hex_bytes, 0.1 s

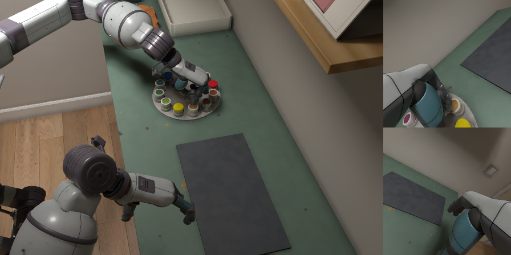R -79 862 495, 0 100 0, 100 0 6, 119, tips 21 -14 152, 30 130 154, 6 130 155. L 13 1016 1045, 1 100 0, -100 1 3, 0, tips 30 -54 100, 26 -60 154, 8 -54 93. Base. Camera 1088, 0 74 67, 100 0 0

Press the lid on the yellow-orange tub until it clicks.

8008008008008008000008008008008008008008008008007A876A7F8800800800FFF800800800800800800800800800800800800
